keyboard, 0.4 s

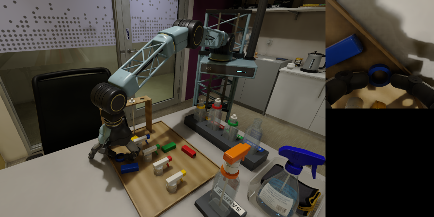R -162 490 505, -1 99 13, -97 -4 23, 33, tips 0 -30 158, 30 111 167, 0 27 160, -30 112 167. Base. Camera 508, 1 47 88, 100 -2 0

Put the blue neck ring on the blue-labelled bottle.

> r49 x15 index 0 -8 5 ring 0 -9 5
